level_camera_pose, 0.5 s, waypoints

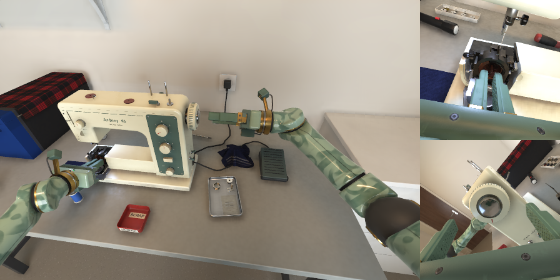R 15 290 461, -99 0 14, 11 60 79, 106. L -394 476 466, 11 37 92, 99 1 -13, 9. Base. Head -4 39. Camera 537, 0 63 78, 100 0 0
R504573365401500514511560579106 L401619366511537592599501487009 B500500500 E500500

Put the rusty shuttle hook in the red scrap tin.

L402619368512535593599501487009 E500501
